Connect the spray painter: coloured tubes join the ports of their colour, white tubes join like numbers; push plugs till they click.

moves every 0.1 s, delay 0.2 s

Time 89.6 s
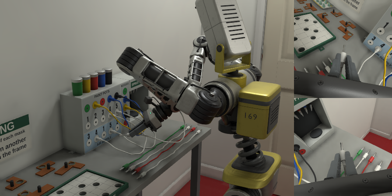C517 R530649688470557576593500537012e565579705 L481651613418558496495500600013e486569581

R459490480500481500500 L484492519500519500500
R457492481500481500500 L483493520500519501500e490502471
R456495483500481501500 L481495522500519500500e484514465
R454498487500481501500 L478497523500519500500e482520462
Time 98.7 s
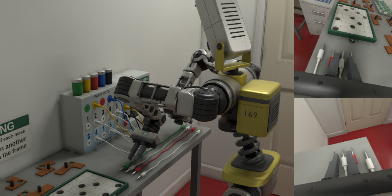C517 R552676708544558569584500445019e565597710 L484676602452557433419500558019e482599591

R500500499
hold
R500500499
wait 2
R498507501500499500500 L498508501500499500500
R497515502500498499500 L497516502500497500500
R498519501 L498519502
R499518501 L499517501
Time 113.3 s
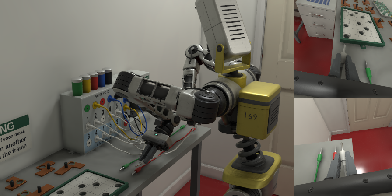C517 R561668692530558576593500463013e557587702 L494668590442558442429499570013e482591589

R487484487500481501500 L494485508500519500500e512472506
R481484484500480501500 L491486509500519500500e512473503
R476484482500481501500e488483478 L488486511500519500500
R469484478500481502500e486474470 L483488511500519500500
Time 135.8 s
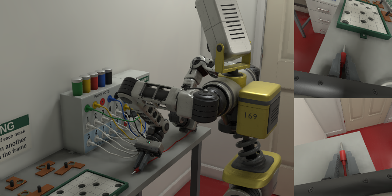C517 R557685704543557569585500447019e564605709 L489684599456557431416500554013e485601596

hold
hold
hold
R499487500500499500500 L500488500
R498474500500497500500 L501474500500503500500
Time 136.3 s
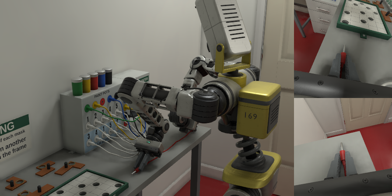C517 R557685704543557569585500447012e564605709 L489684599456557431416500554013e485601596

R496466500500494501500 L502464500500509500500e501469496
R495466500501490502500e505473501 L502462501500515501500e504465497
R493471498502486504500 L503466503500517501500e506470499
R491478496503485506500 L503472504500518500500e506475499
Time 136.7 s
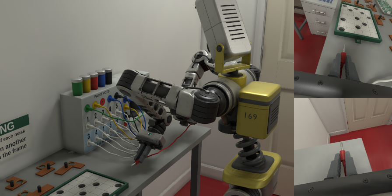C517 R555672704536558573589502455012e567596711 L490671599448558437423499564012e485590594

R489485496504484507500 L502476506499519500500
R487487496503484509500 L502477509500519500500
R485489495502484510500 L501477511500518500500
R483491495502484510500 L500477513500517500500
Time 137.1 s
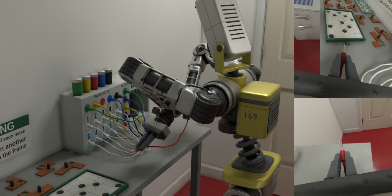C517 R551664702511557581596513477012e567589710 L491660602432558454443499582013e487580593

R480493495502484511500 L498477515500517500500
R478494495501485511500 L496477518500517500500
R476494495500485511500 L495477520500517501500
R474495495499484511500 L494477521500517501500
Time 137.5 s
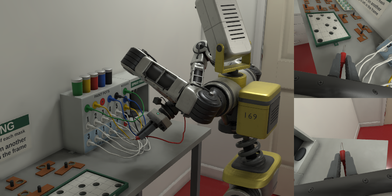C517 R543661700484555582596529500012e567586709 L490650608423558473466499594013e490571590

R474496494498484511500 L493477523500516500500
R473497494498484511500 L492477524500516500500
R473498494497484511500e513502508 L492478525500516500500
R473498494497484510500e520512513 L492480525500516500500
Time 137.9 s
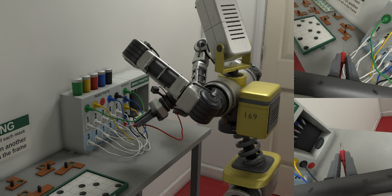C517 R531659697457551574587544521012e569583709 L488640618418557492490499599013e491563584

R474499494496484510500e526518516 L492482526500515500500
R473499493496484510500e528519517 L492484526500515500500
R474499493495484510500e531520516 L492485526500515501500
R475500494495484509500e533522514 L492487526500514501500
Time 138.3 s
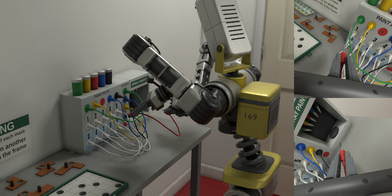C517 R520659694434547558573558536012e578589715 L484632629419557510513500599013e491559578

R475501495494483508500e534521511 L491489527500514500500
R475502495494483508500e534521510 L490490527500514500500
R475503497494483507500e531520507 L488492527500514500500
R474505501494483506500e527520505 L484494527500514500500
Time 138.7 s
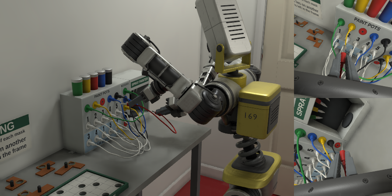C517 R509659692417542537555569547012e592598721 L480627640422557527533500594013e490558573

R472511509495482505500e521519502 L476499527500514500500e495504493
R472518515496484504500 L470504525501513500500e489510491
R473527517497489501500 L470511522501509500500
R474532512498495500500 L474519517
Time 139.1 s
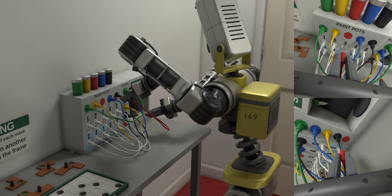C517 R498663695408536512537576553012e600606722 L471627652429557542551500586013e487560570

R475526502 L481519513500501500500
R478517494500500500500 L488514508
R482508493 L492507505
R488504495 L494503504
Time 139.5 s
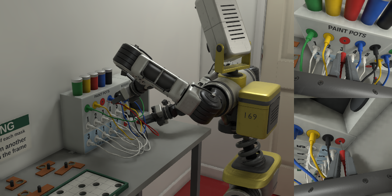C517 R487674696407537507534577554012e591613720 L462634657431557544554500584013e484567572

R494501498
L499500500
hold
hold
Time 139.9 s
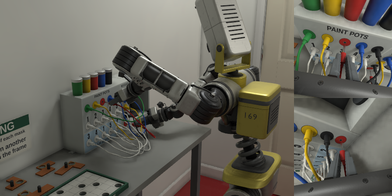C517 R484675695407537507535577554012e587614719 L460634658431557544554500584013e483568573

hold
L500500500
R499500501 L499500501
R496501502 L497500502
R494501503 L495500504
R493500504 L493501505500500499500
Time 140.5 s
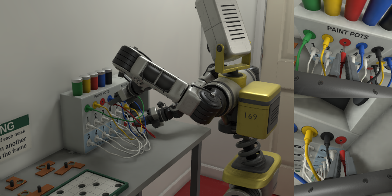C517 R483675696407537508535577554012e587614719 L460634659431557544554500584013e483568573

R491500505 L491500506
R489500507 L490500507
R488500509 L488499508500500501500
R489499511501501501500 L486499507500499502500
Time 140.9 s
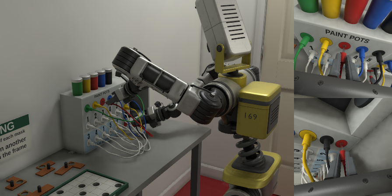C517 R479675698407537507535577554012e585614718 L456634661431558544554500584013e483569574

R486498515501503502500 L483498508
R486498516501504502500 L482498507501499503500
R485497518 L480498508
R483497519502505502500 L478498509502498503500
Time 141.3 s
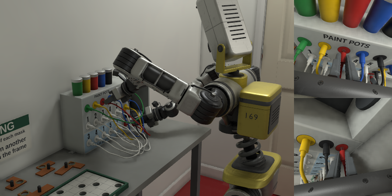C517 R477675699407537507534577554012e584615717 L454634662431558543554501584013e483570575

R482497520e490497497 L476497510
R483498520 L477497509
R484498519 L479497508502498504500
hold
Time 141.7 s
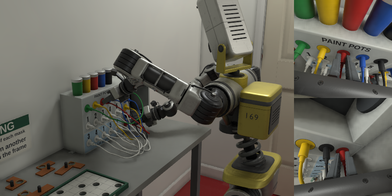C517 R475675701407537507535577554013e582615717 L452634664431558543553501585013e483571576

hold
R493498509501502501500 L490498503501499502500
R500499501500501500500 L499499500500500500500
R501499500500500501500 L501499499
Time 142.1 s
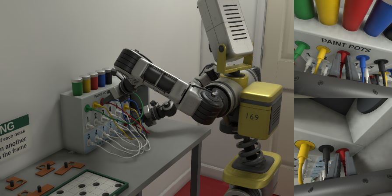C517 R475675701407537507535577554012e582615717 L452634664431558543553501585013e483571576

R501500500500500501511 L501499499500500500511
Le502497501
hold
hold
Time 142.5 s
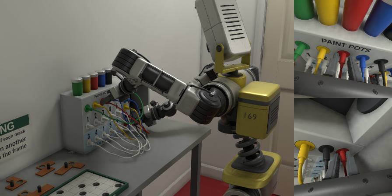C517 R475675701407537506534577554024e583615718 L452634664431558543553501584024e483570576

R501499499 L501500499
R507497498 L505497496
R515494498 L511492493
R524491498 L518487489
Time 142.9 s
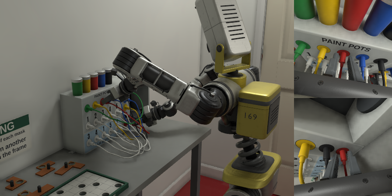C517 R476675700407537506534577554024e584614718 L453634663431558543553501585024e483569575

R529489498 L521483485501500501500
R531487498 L522483482
R532485499500500500503e530485506 L521484481500500500503
R534483500 L521485479
